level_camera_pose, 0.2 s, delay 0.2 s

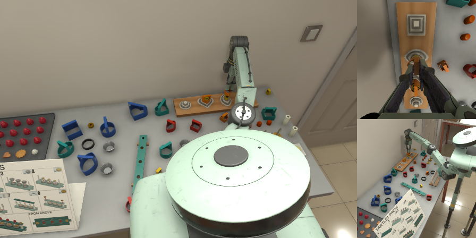R 275 834 948, 0 100 0, 17 0 -99, 12. Base. Camera 969, 1 76 65, 100 -1 0
R569709487500600500517500401012 B500500500

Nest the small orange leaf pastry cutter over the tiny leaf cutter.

R569711487500600500517500401010
